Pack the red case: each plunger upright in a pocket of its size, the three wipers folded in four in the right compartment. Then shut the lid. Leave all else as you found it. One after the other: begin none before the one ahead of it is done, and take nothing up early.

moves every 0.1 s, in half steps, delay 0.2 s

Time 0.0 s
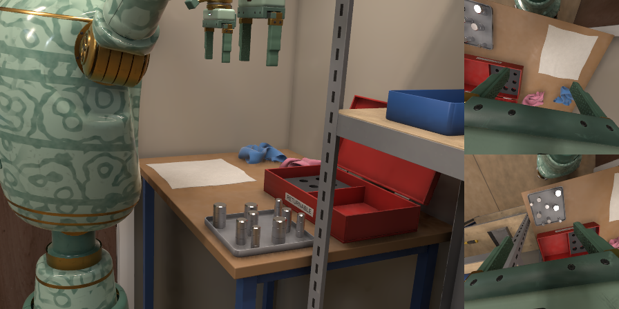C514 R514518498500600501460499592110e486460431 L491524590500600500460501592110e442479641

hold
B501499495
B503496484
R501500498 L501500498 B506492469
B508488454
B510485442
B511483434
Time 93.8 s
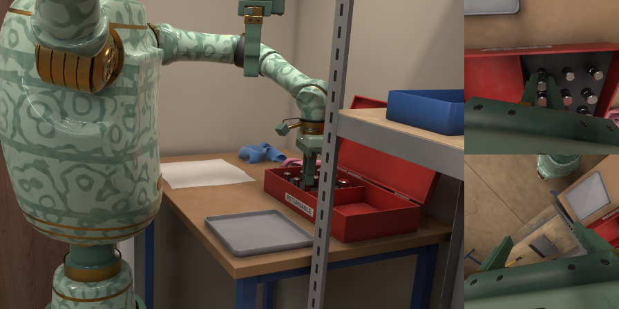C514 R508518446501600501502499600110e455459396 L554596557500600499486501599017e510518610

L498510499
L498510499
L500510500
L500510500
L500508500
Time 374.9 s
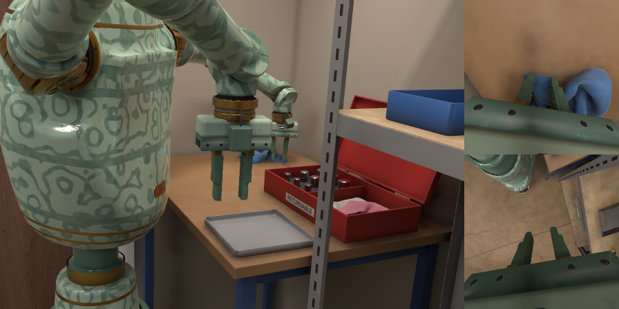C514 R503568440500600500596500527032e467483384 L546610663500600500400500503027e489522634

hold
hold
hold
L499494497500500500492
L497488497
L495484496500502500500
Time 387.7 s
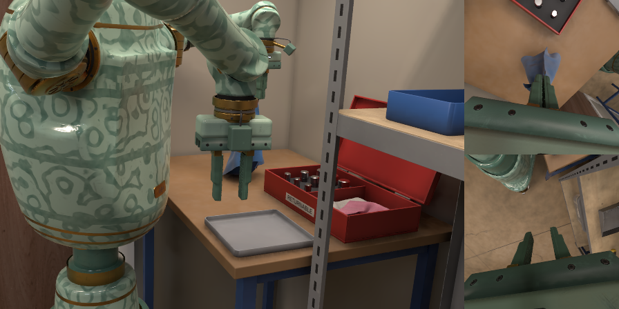C514 R503568440500600500596500527032e467483384 L523550605500600500427500432002e462511640

hold
hold
hold
hold
hold
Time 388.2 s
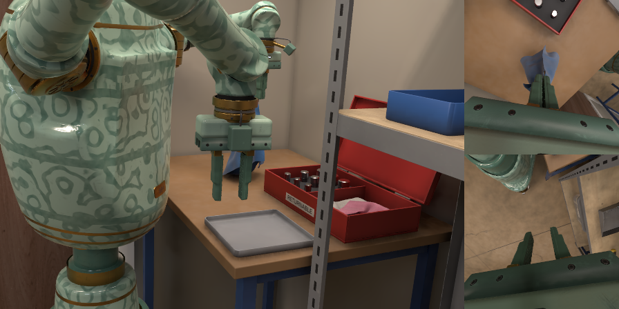C514 R503568440500600500596500527032e467483384 L523550605500600500427500432002e462511640

hold
hold
hold
L501500498
L504500495 B500501502
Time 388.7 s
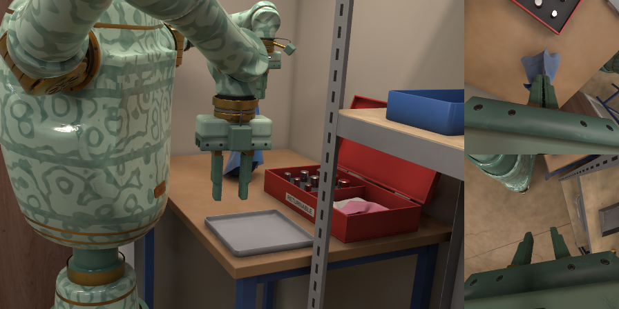C514 R503568440500600500596500527032e467483384 L523550605500600500427500432002e462511640

L505500493500502500500 B499501504
L508500492 B499501505
L509498489500502500500 B499502506
L513498484500504500500 B498502508
L514500482 B498502509
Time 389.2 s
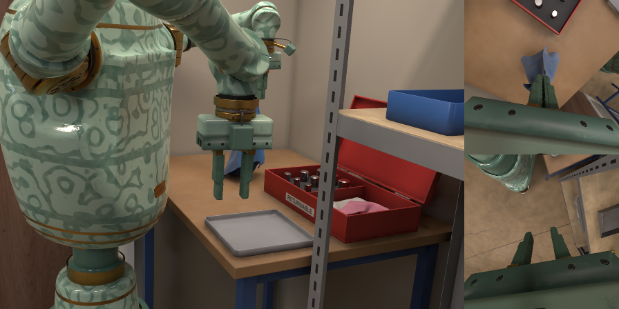C514 R503567441500600500596500528032e468483385 L523550605500600500427500432002e462511641

L515498480501504498500 B498503510
L518498477501504498500 B497503511
L521500476500504500500 B497503513
L521500472500506500500 B497504514
L523500471500506500500 B497504515
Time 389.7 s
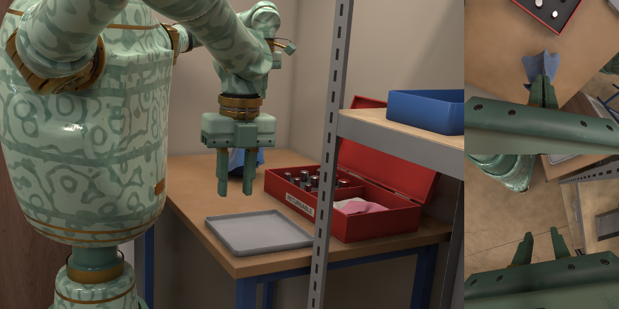C514 R505568446500600500595500531032e472483388 L523550605500600500427500431002e464512643

L526500470498506499500 B496504516
L527500466498508499500 B496505517
L528498464500508500500 B496505518
L531500463500508500500 B496505519
L532500459500508500500 B496506520
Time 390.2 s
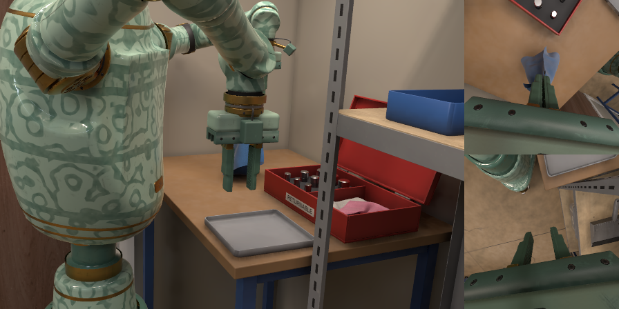C514 R507568453500600500593500537032e477483393 L523550605500600500427500432002e466513646

L532500459501508498500 B496506521
L532498459501508498500 B495505522
L534498456498508499500 B495506522
L535498452498510499500e558498477 B495506523
L538500455500510500500e555498478 B495506523
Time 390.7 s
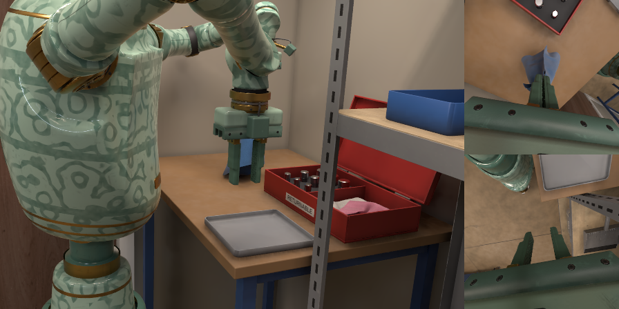C514 R509568463500600500590500544032e484483401 L523550605500600500427500432002e469515648

L539500454500508500500e557496474 B494507524
L537500453500508500500e555500473 B494507524
L535498454499510497500 B495506525
L537500453499510497500 B495506525
L540500452500510500500 B494507524
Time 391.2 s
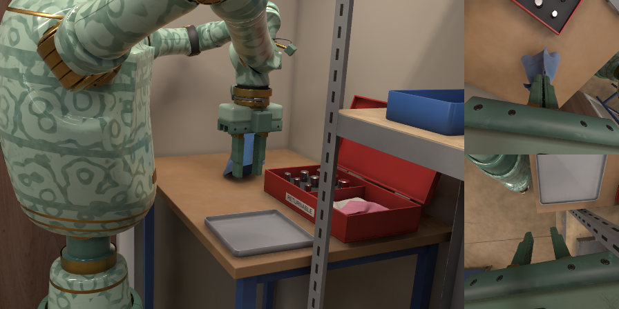C514 R511567474500600500585500552032e491483410 L523550605499600500427500431002e470514649

L541500450500510500500 B494507525
L537498453501510498500 B495506525
L537498453501510498500 B495506524
L538500451500510500500 B495507524
L538500451498510499500 B494507525
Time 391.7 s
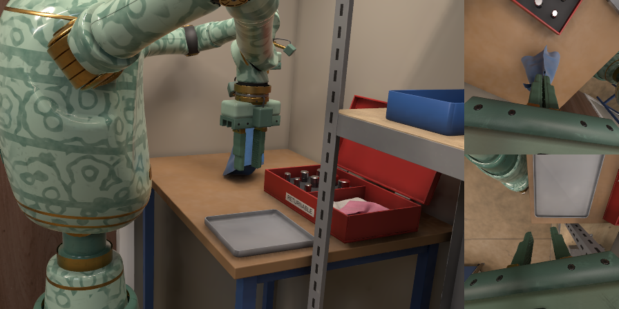C514 R511567486500600500580500560032e498483420 L523550605500600500427500432002e469514649

L537498455499508497500 B494506524
L534498456501508498500 B495506523
L535498454500510500500 B495506523
L536500457500510500500 B495506522
L532500459499508497500 B496506521
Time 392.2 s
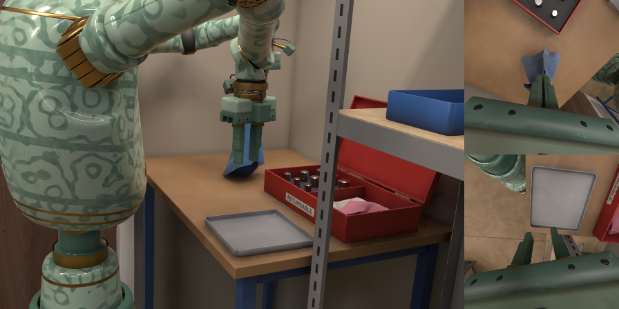C514 R511568498500600500574500567032e504483431 L522550605500600500427500431002e467513647

L532500459499508497500 B496506521
L532500461500508500500 B495505520
L529498462500508500500 B495505519
L527498462501506498500e531504468 B496505519
L527498468501506498500 B497505517
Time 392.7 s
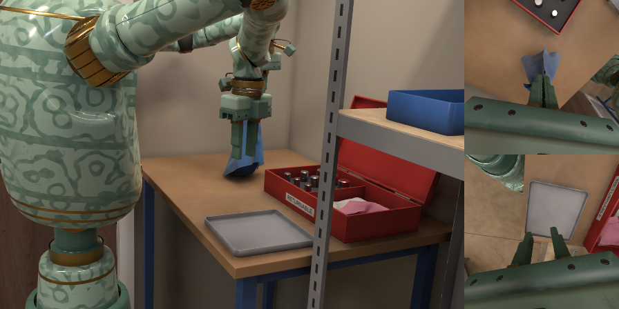C514 R510568507500600500569500573032e508483441 L523550605499600500427500432002e465512644

L525500472500506500500 B497504516
L523500471500506500500 B496504515
L521498472500506500500 B497504514
L517498475 B497504513
L518500479499504497500 B497503511
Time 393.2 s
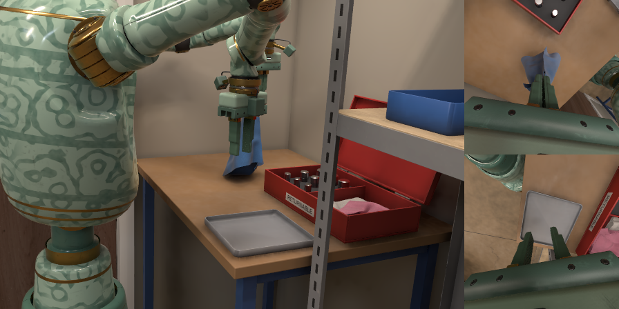C514 R508568515500600500564500577032e510483448 L522550605500600500427500431002e462512641

L517500481499504497500 B498502510
L514498482500504500500 B499502509
L511498485 B499502507
L507498490500502500500 B498502506
L506498492 B499502505
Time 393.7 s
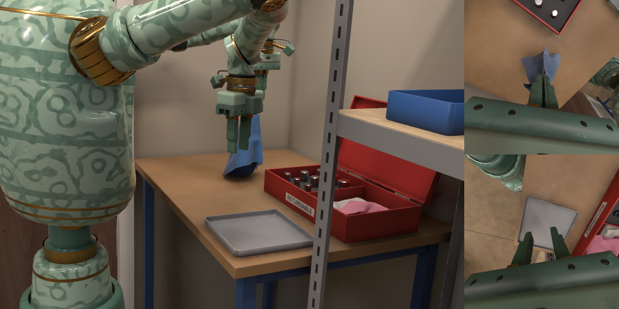C514 R507568520500600500561500579032e512483454 L523550606500600500427500431002e460511639

L503498493
B499500501
hold
hold
hold
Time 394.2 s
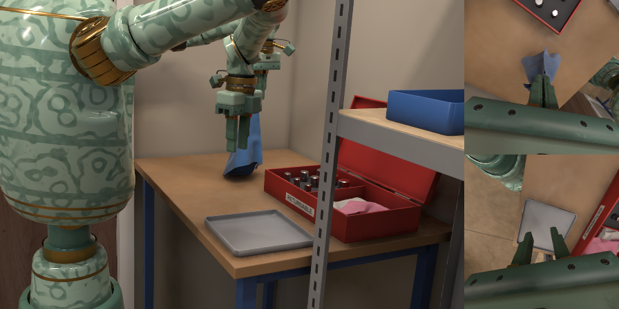C514 R507568521500600500560500580032e512483456 L522550606500600500428500431002e460510638

hold
L500500500
hold
hold
hold
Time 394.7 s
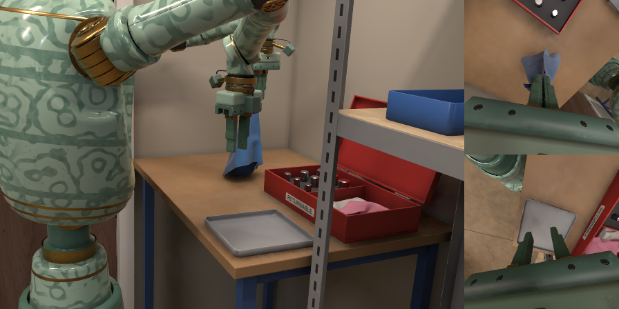C514 R506568521500600500560500580032e512483456 L522550606500600500428500431002e459510638

hold
hold
hold
hold
hold
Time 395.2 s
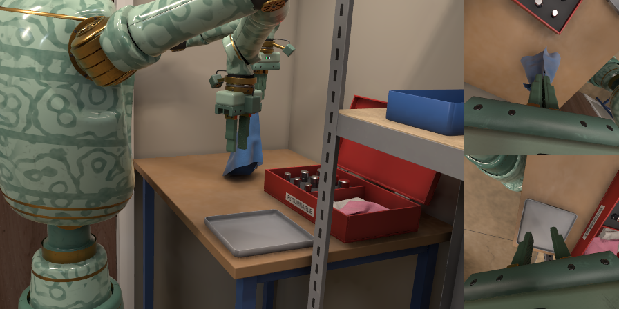C514 R506568521500600500560500580032e512483456 L522550606500600500428500431002e459510638

hold
hold
R499500508505504504500 L494492498500502500500
R497502516509508508500 L492486494500506500500
R497506523512512512500 L489478491500510500500
R496508529517514516500 L485474489500512500500
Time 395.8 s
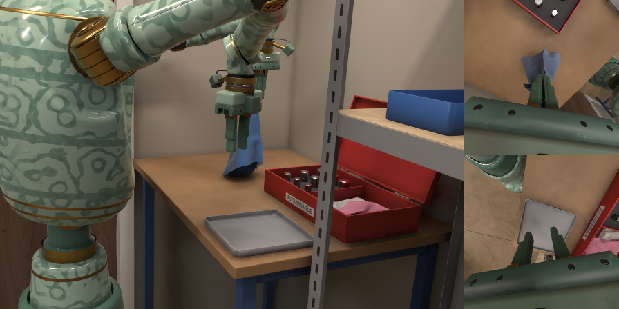C514 R506568522499600501561500579032e512484455 L522550605500600500427500431002e459510638

R496506535519516517500 L483472489500512500500
R496506535521518518500 L483472489500514500500
R498506536521518518500 L483470489500514500500
R498506536521518518500 L484470487499512502500
R499506534519516517500 L484470487499512502500
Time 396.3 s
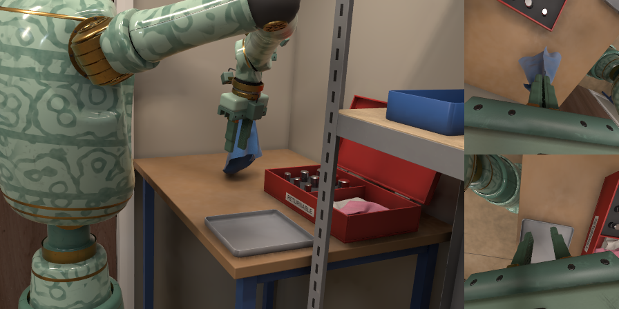C514 R506569530486597517571498570032e514491452 L518543603501600500420500440002e458506639

R499504534519516517500 L483472489500514500500
R499504534521516518500 L483474489500514500500
R499504534522516516500 L485478489500512500500
R501504533524514515500 L487484490500512500500
R500502530527512514500 L489486491500512500500
